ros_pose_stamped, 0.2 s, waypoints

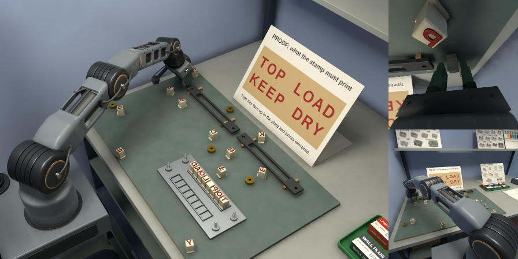R 694 328 48, 41 7 -91, -16 99 1, 30. Base. Camera -12 -851 1070, 39 62 -69, 84 -54 0
pose: {position: {x: 0.6936, y: 0.3276, z: 0.0475}, orientation: {x: -0.079, y: 0.973, z: 0.021, w: 0.214}}
gripper: {position: 0.0299}
base: {forward: 0.0000, left: 0.0000, turn_left: 0.000}

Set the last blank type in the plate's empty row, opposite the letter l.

pose: {position: {x: 0.6937, y: 0.3277, z: 0.0417}, orientation: {x: -0.078, y: 0.973, z: 0.022, w: 0.214}}
